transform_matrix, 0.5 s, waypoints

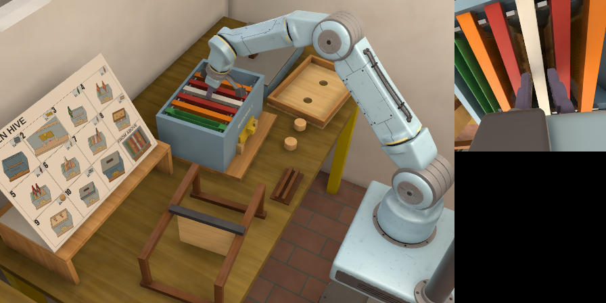R 707 -70 179, 28 2 -96, 9 -100 0, 25. Camera 94 917 1125, 34 -61 -72, -87 -49 0
matrix: 0.955 0.085 0.283 0.707 0.082 -0.996 0.025 -0.070 0.284 0.000 -0.959 0.179; gripper: 0.025

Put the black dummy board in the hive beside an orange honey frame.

matrix: 0.954 0.093 0.284 0.671 0.089 -0.996 0.027 -0.007 0.285 0.000 -0.959 0.216
